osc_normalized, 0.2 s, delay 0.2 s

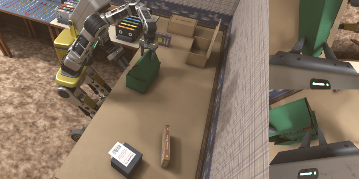R 317 -47 174, 71 -24 -66, -34 -94 -2, 24. L 435 62 195, -1 -1 -100, -95 32 0, 64. Base. Camera 512 -953 1009, -9 65 -75, 98 19 4

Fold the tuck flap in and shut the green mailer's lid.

[0.126, -0.213, 0.045, 0.017, 0.253, 0.186, 0.56, -0.040, 0.012, -0.034, -0.023, -0.087, 0.004, -0.17, 0.000, 0.000, 0.000]
